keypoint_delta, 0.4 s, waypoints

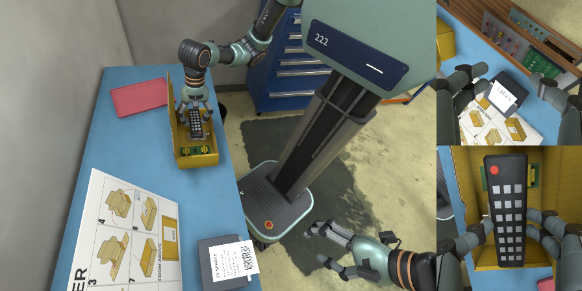R -48 557 511, -1 99 -15, -99 -3 -15, 37, tips 0 -27 145, 12 27 146, -12 27 146. L 261 510 97, -45 81 37, 41 56 -72, 50, tips 0 34 146, 12 -33 146, -12 -33 147. Base. Camera 662, 5 81 59, 100 -6 0

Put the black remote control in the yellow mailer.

R499502499481499497510499502t500516495i500489497m500487496 L500500501501502497498497503t500500500i500500500m500500500
